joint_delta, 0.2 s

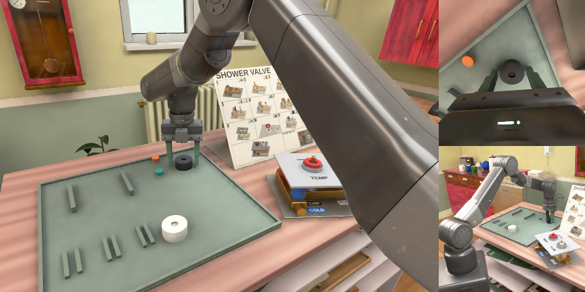R joints -38 65 49 0 66 32, 637 363 29, 0 0 -100, 9 -100 0, 64. Torso joints 491. Base. Camera -36 252 418, 89 1 -45, 3 -100 3

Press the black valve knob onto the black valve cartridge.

R500498504500493500460 B500500500
